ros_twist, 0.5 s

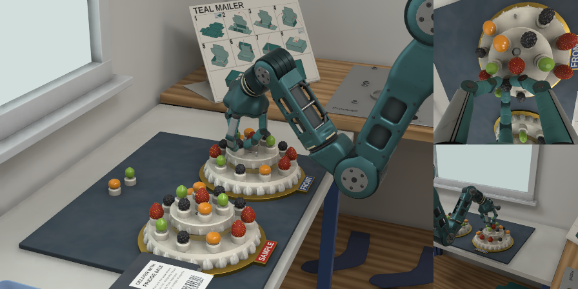R 487 -2 112, 22 -10 -97, -89 38 -24, 16, tips 0 -16 152, 14 8 152, -15 8 152. Base. Camera -253 1100 684, 54 -74 -40, -81 -59 1

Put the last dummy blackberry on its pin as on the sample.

twist: {linear: {x: 0.000, y: 0.000, z: 0.000}, angular: {x: 0.00, y: 0.00, z: 0.00}}
gripper: {position: 0.020}
thumb: {thumb_x: 0.000, thumb_y: -0.024, thumb_z: 0.008}
index: {index_x: 0.024, index_y: 0.019, index_z: 0.012}
middle: {middle_x: -0.024, middle_y: 0.019, middle_z: 0.010}
cmd_vel: {linear: {x: 0.000, y: 0.000}, angular: {z: 0.000}}
